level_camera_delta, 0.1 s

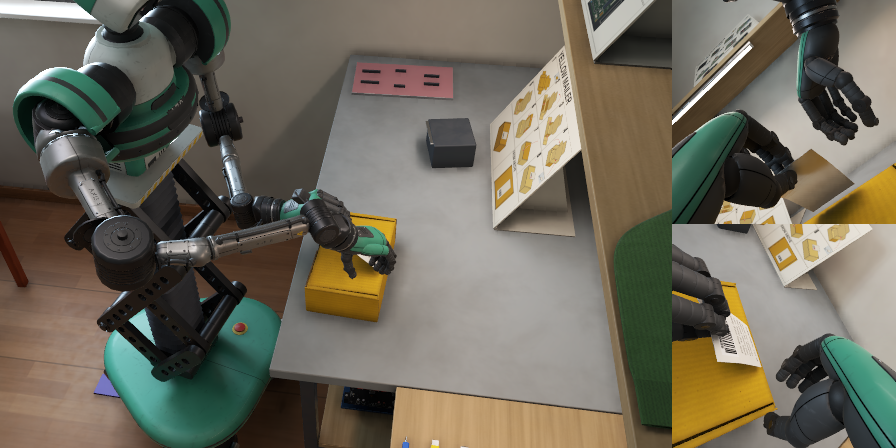R 47 1051 961, 1 100 0, 85 -1 53, 35, tips 15 22 125, 21 72 125, 4 72 126, -12 73 121, -28 75 109. L 8 1046 1059, 87 47 -15, -44 88 17, 0, tips 16 -42 123, 20 -54 125, 5 -53 126, -13 -50 121, -28 -51 109. Base. Camera 2000, -1 70 72, 100 1 0

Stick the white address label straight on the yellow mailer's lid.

R500499500500500500499t500500500i500500500m500500500r500500500l500500500 L490515502500501500500t502494499i500506498m500504498r500500500 B500500500
